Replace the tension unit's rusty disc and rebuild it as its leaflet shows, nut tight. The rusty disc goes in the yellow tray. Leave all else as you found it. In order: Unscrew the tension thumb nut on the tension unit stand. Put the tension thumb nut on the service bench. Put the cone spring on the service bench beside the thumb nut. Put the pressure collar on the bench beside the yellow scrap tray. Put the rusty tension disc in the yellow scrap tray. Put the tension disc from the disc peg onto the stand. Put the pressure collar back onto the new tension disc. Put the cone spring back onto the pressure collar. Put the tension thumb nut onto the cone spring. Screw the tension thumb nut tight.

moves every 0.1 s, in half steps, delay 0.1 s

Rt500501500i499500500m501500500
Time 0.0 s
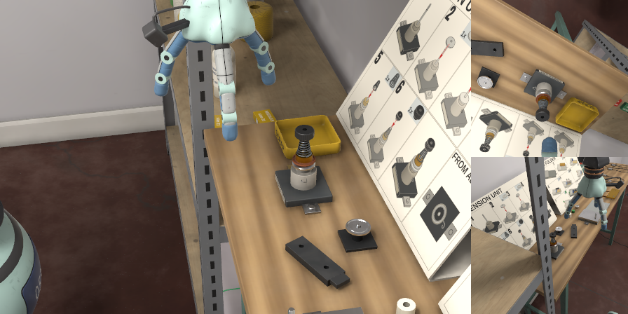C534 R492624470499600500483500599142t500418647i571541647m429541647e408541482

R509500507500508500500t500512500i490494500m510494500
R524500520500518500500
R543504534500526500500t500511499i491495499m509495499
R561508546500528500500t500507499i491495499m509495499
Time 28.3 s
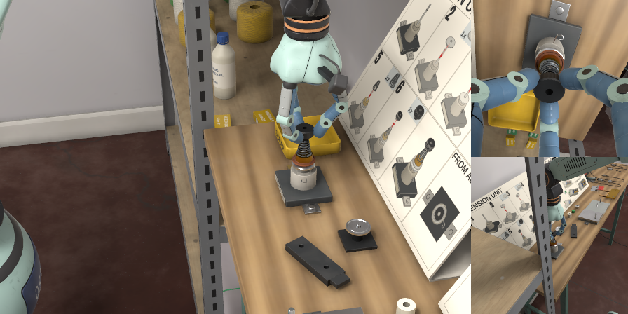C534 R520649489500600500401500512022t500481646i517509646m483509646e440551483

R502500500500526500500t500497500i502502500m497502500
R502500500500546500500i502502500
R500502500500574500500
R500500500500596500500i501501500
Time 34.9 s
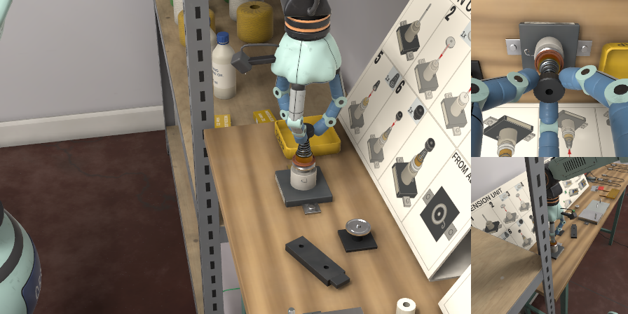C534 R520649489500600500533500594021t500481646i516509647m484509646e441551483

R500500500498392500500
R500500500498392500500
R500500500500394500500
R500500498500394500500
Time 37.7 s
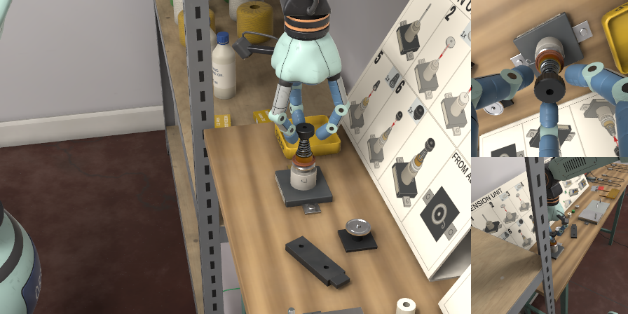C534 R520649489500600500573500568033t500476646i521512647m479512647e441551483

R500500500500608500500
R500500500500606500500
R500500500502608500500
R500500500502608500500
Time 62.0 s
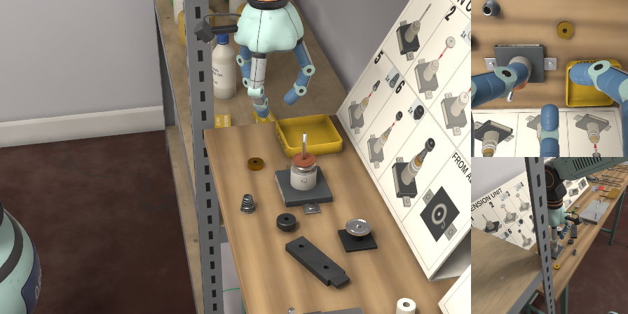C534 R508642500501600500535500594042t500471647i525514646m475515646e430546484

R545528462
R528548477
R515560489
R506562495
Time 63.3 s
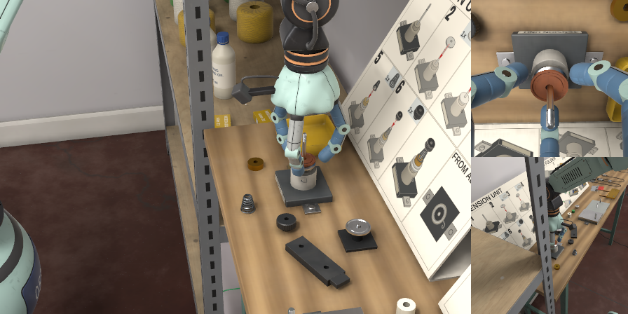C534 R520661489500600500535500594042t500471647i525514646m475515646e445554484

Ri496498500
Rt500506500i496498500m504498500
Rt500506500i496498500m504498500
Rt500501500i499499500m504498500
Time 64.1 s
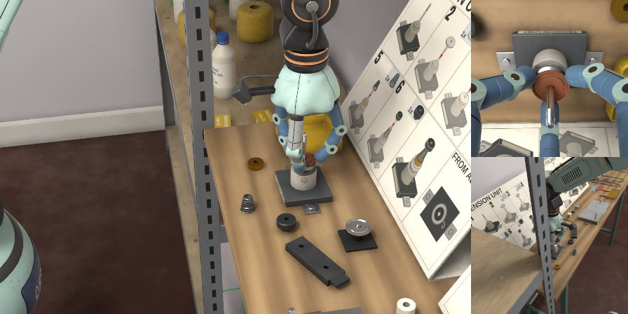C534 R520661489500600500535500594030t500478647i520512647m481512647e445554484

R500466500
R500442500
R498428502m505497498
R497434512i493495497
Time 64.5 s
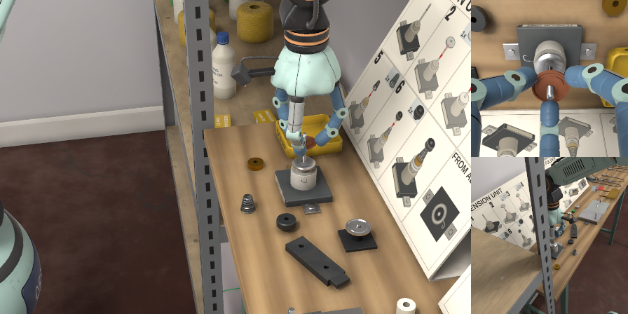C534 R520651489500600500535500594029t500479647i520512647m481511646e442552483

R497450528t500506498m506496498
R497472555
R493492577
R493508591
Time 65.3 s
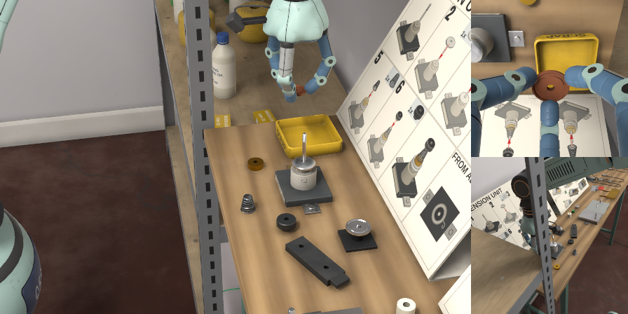C534 R518647516500600499535501594029t500479647i520512647m481511646e441552490

R499530512
R500516504
R500506500
hold
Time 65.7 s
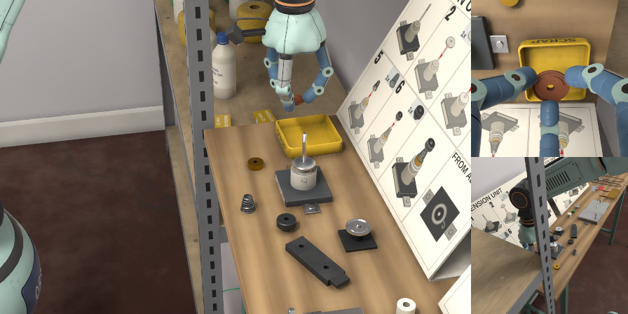C534 R518653519500600500535500594029t500479647i520512647m481511646e443553492

hold
R508512503
R517526506
R521544508
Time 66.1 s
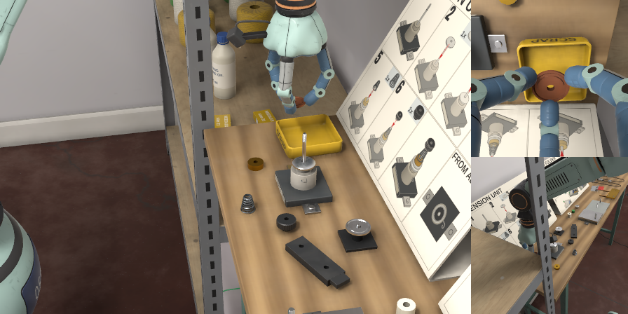C534 R519655519500600500535500594029t500479647i520512647m481511646e444554492

R521554508
R513556507
R506548503
R502534500
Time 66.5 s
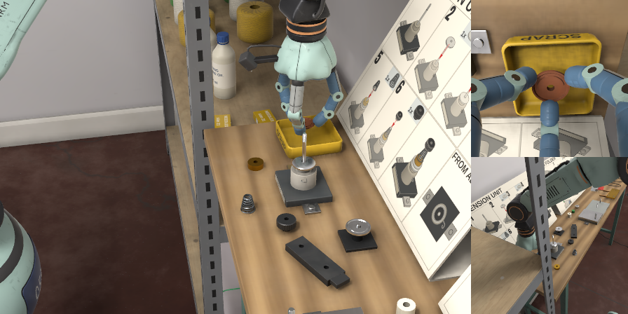C534 R522666521500600500535500594029t500479647i520512647m481511646e451559494

R500524500
R500514500
R500508500
hold
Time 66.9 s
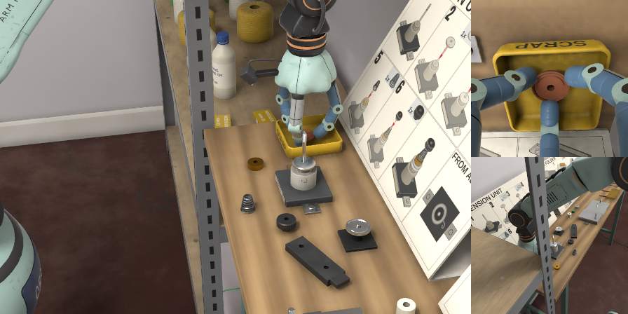C534 R522671521500600500535500594029t500479647i520512647m481511646e453561495

hold
Ri492494496
hold
Rt500504498i494496497m504497498
Rt500502499i498499499m502499499
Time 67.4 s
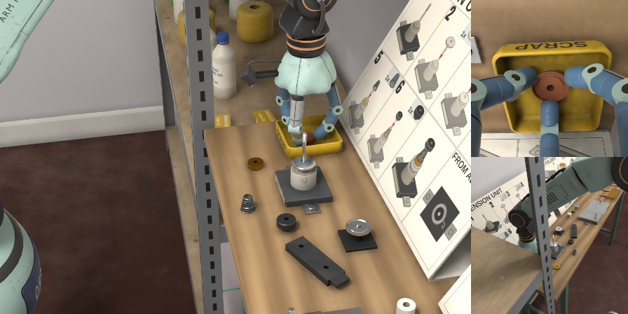C534 R522671521500600500535500594029t500478647i520512646m481511646e453561495

Rt500499500i501501500m499501500
Rt500497500i503502500m497502500
Rt500495500i505502500m496503500
Rt500493500i505502500m495503500
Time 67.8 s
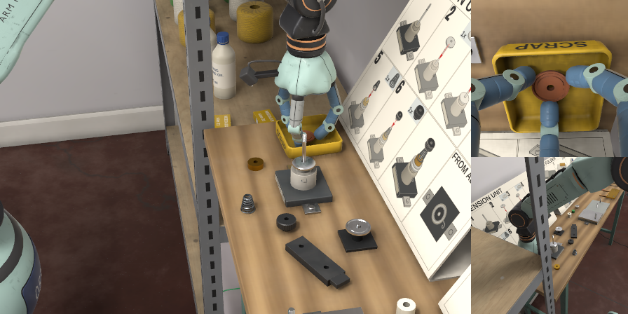C534 R522671521500600500535500594031t500477647i521513647m480512646e453561495

Rt500495500i503501500m497502500
Rt500498500
hold
hold
R500496500
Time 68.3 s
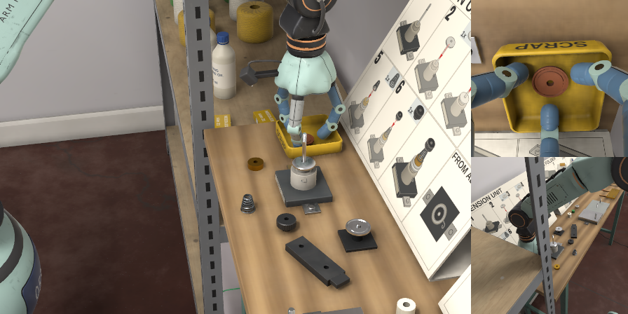C534 R522671521500600500535500594042t500471647i525515647m475515646e453561495

R500480500
R498458500
R498432498
R501412494
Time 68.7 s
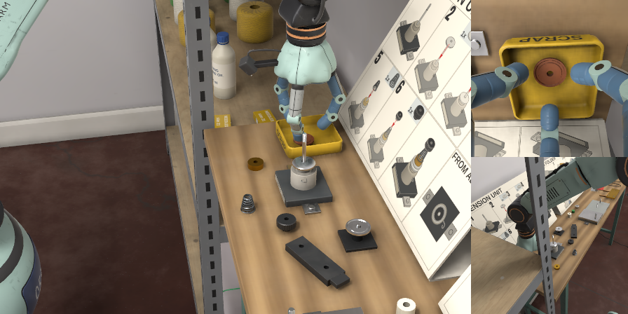C534 R522664521501600500535500594042t500471647i525515647m475515646e451559494

R504410480500500502500
R508416463
R514440438
R520462418
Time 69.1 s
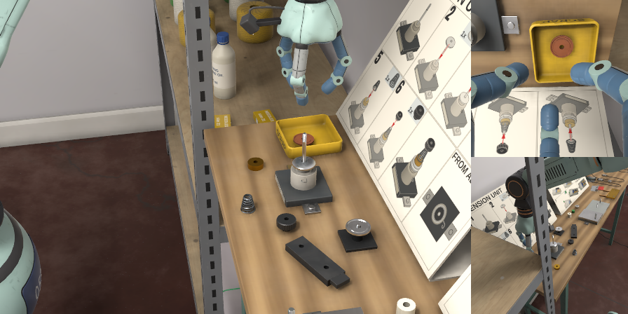C534 R524646515500600500535500594042t500471647i525515647m475515646e445555491

R525480403
R526492395
R526500395
R526502393
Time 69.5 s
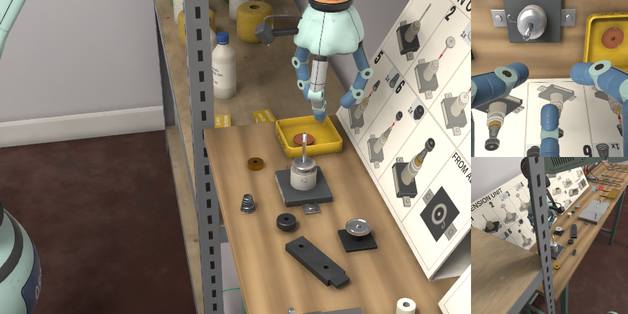C534 R529642493500600501535499594042t500471647i525515647m475515646e446554485

R526500393
R526502395
R527508401
R522518416
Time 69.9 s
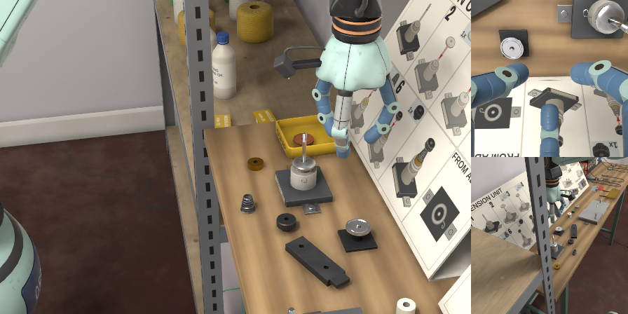C534 R535642470499600501535499594042t500471647i525515647m475515646e450557478

R516534438
R508546463
R504542482
R501530494
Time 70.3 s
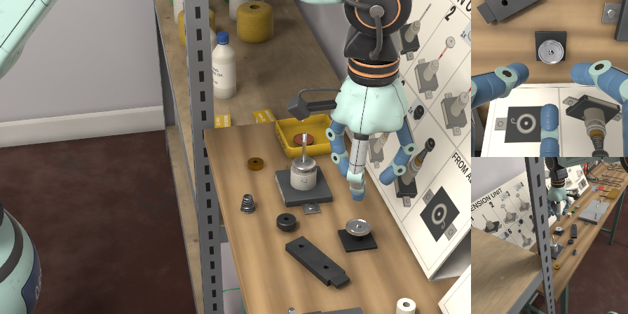C534 R538650458499600501535500594042t500471647i525515647m475515646e456561473

R500516498
hold
hold
R498518504
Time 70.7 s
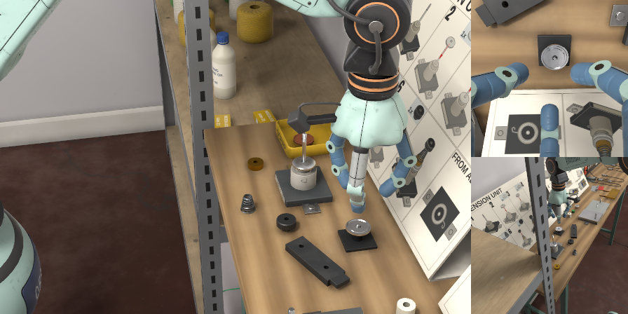C534 R538653458499600500535500594042t500471647i525515647m475515646e457562473

R499540508
R497554508
R497556506
R496548502
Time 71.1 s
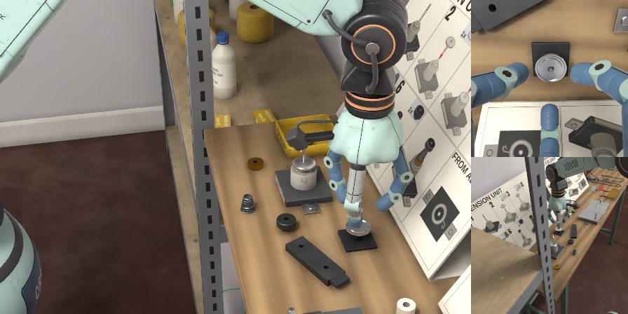C534 R537662459499600500535500594042t500471647i525515647m475515646e459563473

R500532500500500498500
R500518500
R500508500
hold
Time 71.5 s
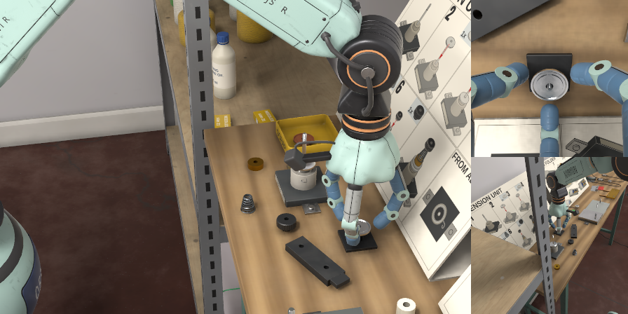C534 R537668459500600500535500594042t500471647i525515647m475515646e461565473

hold
R500500500
hold
Rt500506500i496497500m504498500
hold
Rt500506500m504498500
Rt500506500i496498500m504497500
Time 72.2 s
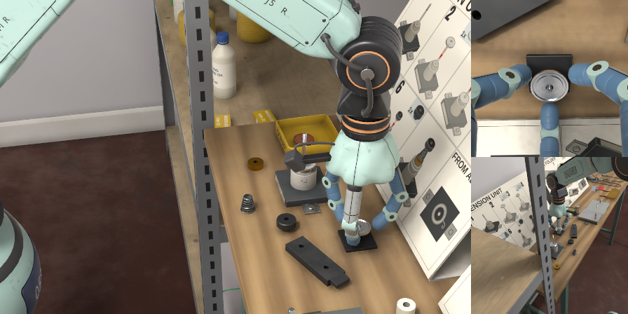C534 R537668459500600500535500594036t500475647i523513647m478513646e461565473

Rt500506500i496498500m504497500
Rt500501499i498499500
Rt500504498i496498498m503498498
Rt500507496i493495496m507496496
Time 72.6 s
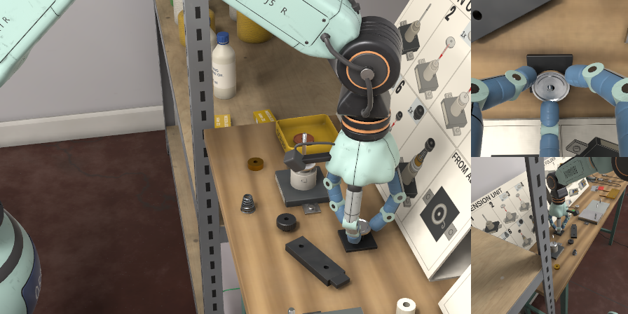C534 R537668459500600500535500594030t500478648i521512647m480512647e461565473

R500498500
R500480500
R500458500t500506498m506497498
R498432502
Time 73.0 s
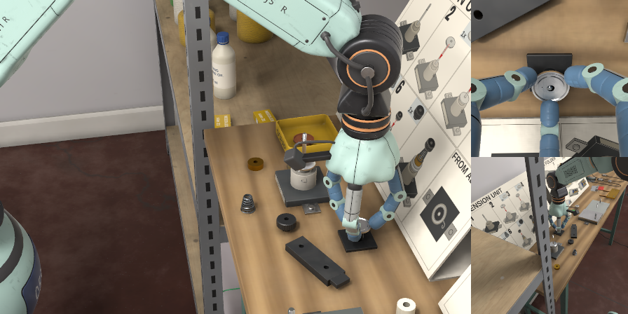C534 R537668459500600500535500594029t500479646i520512646m481511646e460565473

R496414504
R490416517
R481428534
R469450557
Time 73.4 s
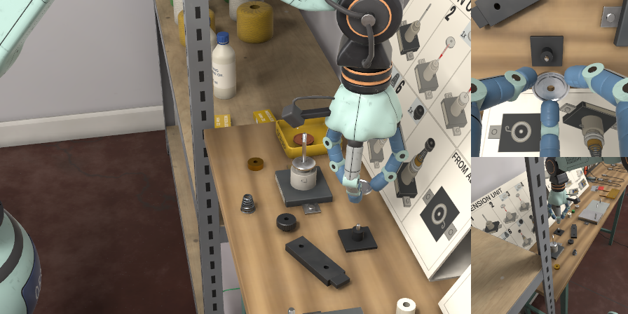C534 R536650461500600500535500594029t500479646i520512646m481512646e454560474

R457472576
R452490587
R454498585
R461506572
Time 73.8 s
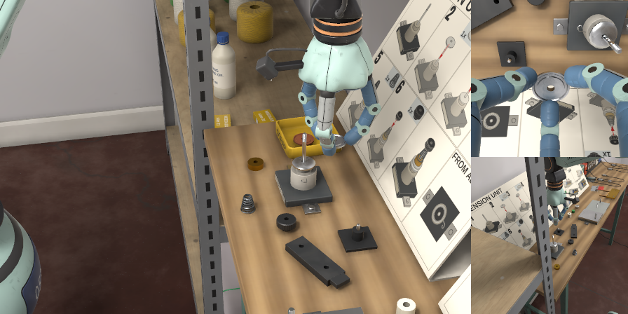C534 R527643476501600500535500594029t500479646i520512646m481512646e444553480

R468512559
R481518536
R491518515
R496514504
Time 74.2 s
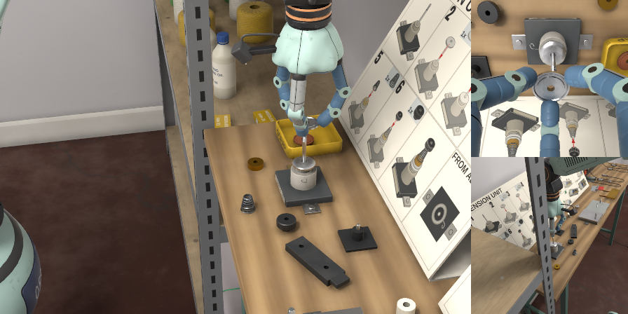C534 R521645489501600500535500594029t500479646i520512646m481512646e439550483

hold
hold
hold
R502504498
R502508498
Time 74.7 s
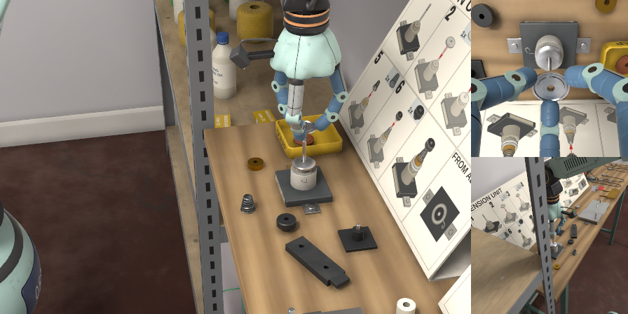C534 R520647489500600500535500594029t500479646i520512646m481512646e440551483

R500508498
hold
R500502500
R500504500
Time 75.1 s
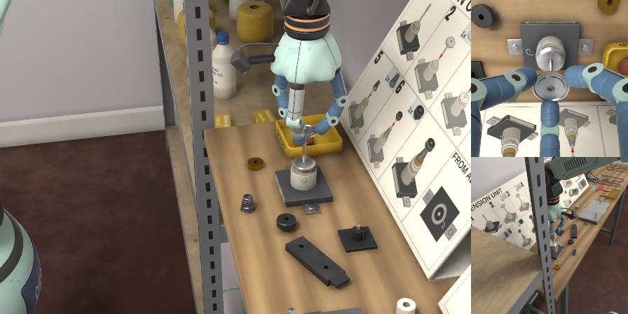C534 R520648489500600500535500594029t500479646i520512646m481512646e440551483

hold
R500502500
hold
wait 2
R500516500
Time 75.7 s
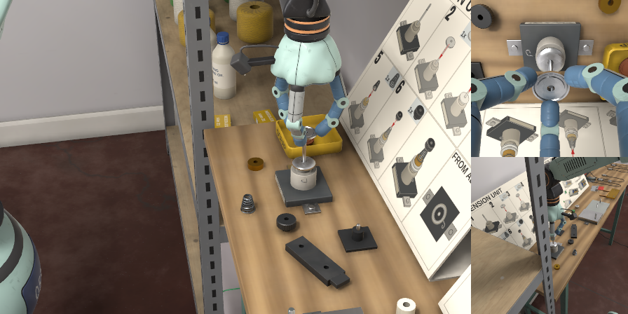C534 R520649489500600500535500594029t500479646i520512646m481512646e441551483

R500532500
R500540500
R502540500
R500534500
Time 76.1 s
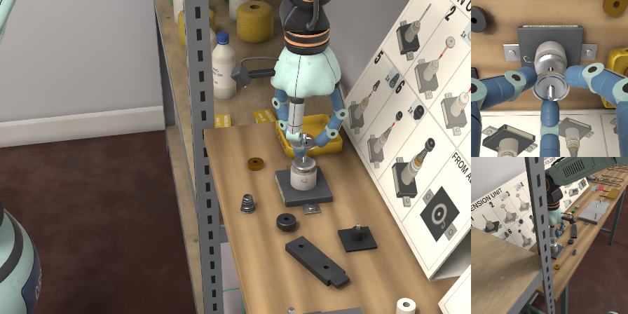C534 R520654489500600500535500594029t500479646i520512646m481512646e443552483

R500524500
R500514500
R500508500
hold
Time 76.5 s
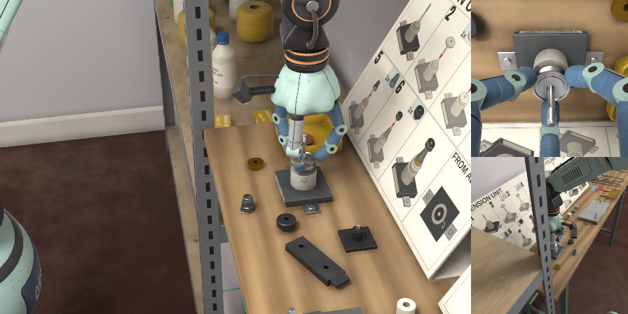C534 R520660489500600500535500594029t500479647i521512646m481512646e445554483

hold
Rt500504499i495496498m504497498
Rt500501499i498499499m502499499
Rt500499500i501501500m499501500
Rt500497500i503502500m497502500
Rt500497500
hold
Rt500498500i499500500m499500500
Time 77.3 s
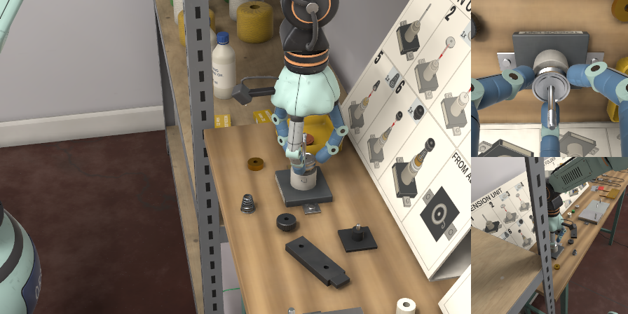C534 R520661489500600500535500594033t500477647i522513646m479513646e445554483

Ri499500500
R500496500t500499500
R500478500t500499500
R500458500m499500500
R498438502
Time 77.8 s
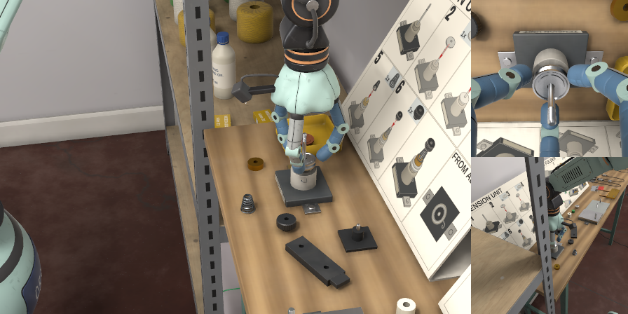C534 R520659489500600500535500594036t500474647i523513646m478513646e444553483

R494424505
R481434516500500502500
R467454529
R448476547
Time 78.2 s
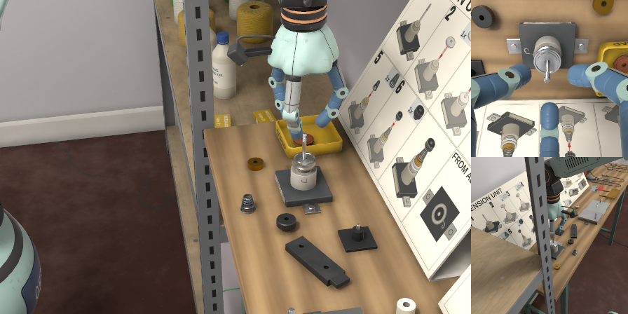C534 R519646490501600500535500594037t500473647i523514646m477513646e438550483

R435498558
R439520552
R454540541
R474556525
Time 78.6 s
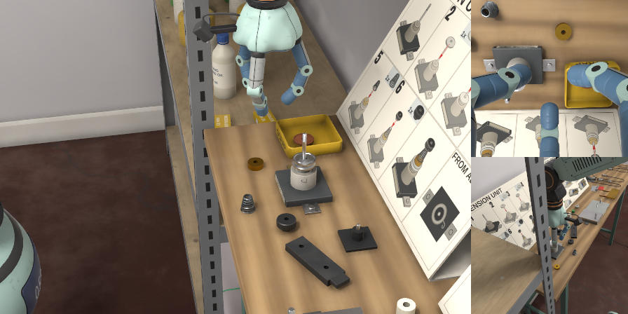C534 R506643501500600500535500594037t500473647i523513646m477513646e428546484

R489562511
R496550502
R498532500
R500516498
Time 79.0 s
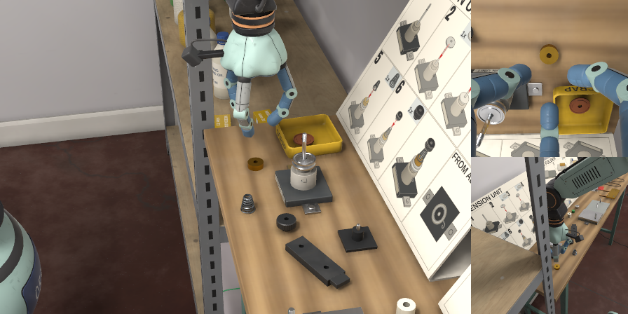C534 R502655505500600500535500594037t500473647i523513646m477513646e431547485

hold
hold
hold
R500518500
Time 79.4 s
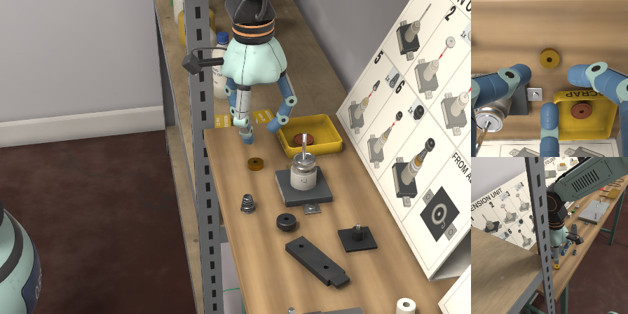C534 R502657505500600500535500594037t500473647i523513646m477513646e432547486

R502540502
R502554502
R502558500
R500546500
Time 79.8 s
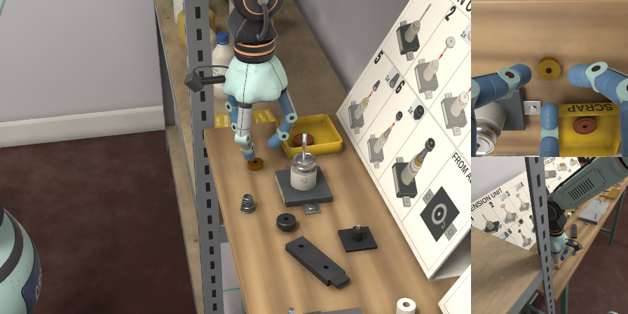C534 R502666505500600500535500594037t500473647i523513646m477513646e436549487

R500530500
R500516500
R500508500
R500504500
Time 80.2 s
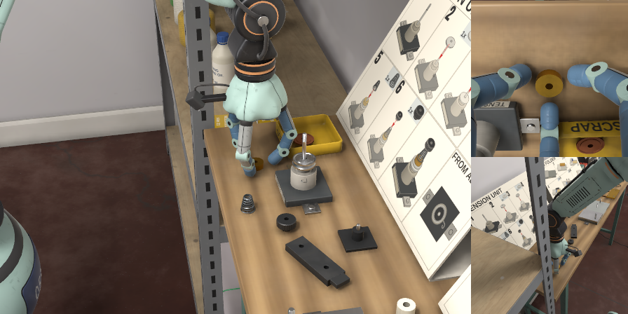C534 R502672505500600500535500594037t500473647i523513646m477513646e440551488

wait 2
Rt500505500i497498500m504498500
hold
Rt500505500i497498500
Rt500505500i497498500m504498500
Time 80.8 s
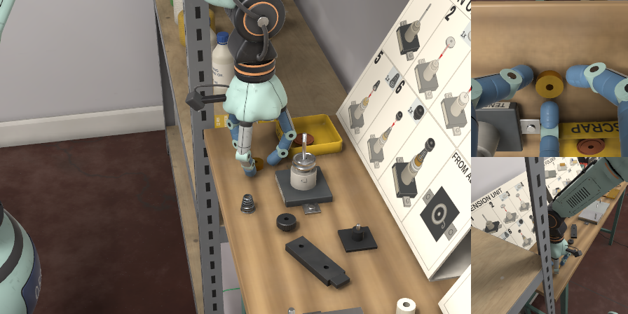C534 R502672505500600500535500594032t500477647i521512646m479512646e440551488

Rt500505500i497498500m503498500
Rt500505500i497498500m503498500
Rt500505500i497498500m504498500
Rt500505500i496498500m504498500
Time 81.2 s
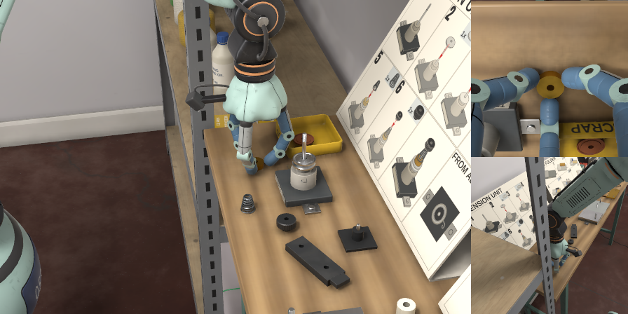C534 R502672505500600500535500594023t500482647i517510646m483510646e440551488

Rt500501500i500499500m500499500
Rt500504498i496497498m504497498
Rt500507496i492495495m508495495
Rt500508496i490494495m510495495
R500492500
R500476500i491495496m508496496
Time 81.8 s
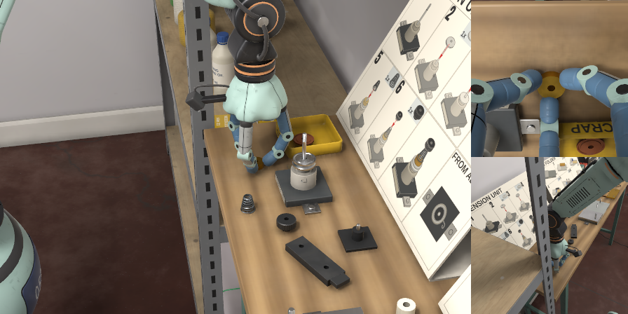C534 R502672505500600500535500594019t500484646i516509646m485509646e440551488

R500452500
R500428500
R502412498
R504406496
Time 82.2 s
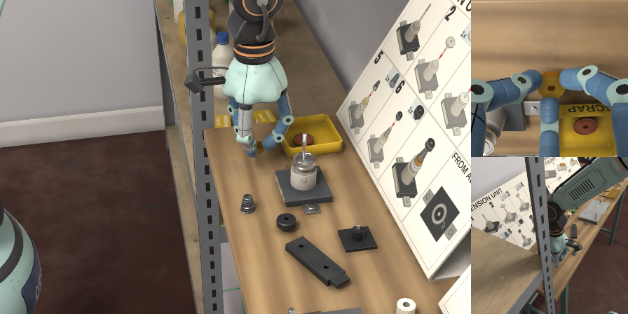C534 R502665505500600500535500594019t500484646i516510646m485509646e435548486

R515416487
R530434473
R547458461
R559480450
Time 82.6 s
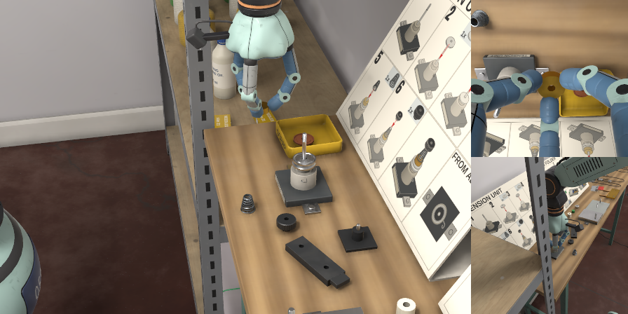C534 R506645502500600500535500594019t500484646i516510646m485509646e429546484

R559498450
R550508455
R533514471
R517520486
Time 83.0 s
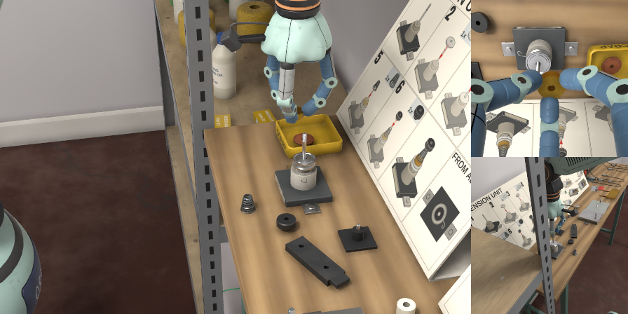C534 R517643492499600500535500594019t500484646i516510646m485509646e437549483

R506518495
hold
hold
hold
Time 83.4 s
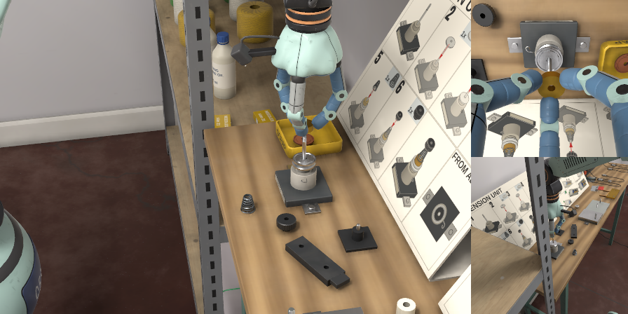C534 R520646489499600500535500594019t500484646i516510646m485509646e440551483

R500504498
R500508496
R500506498
R500504500
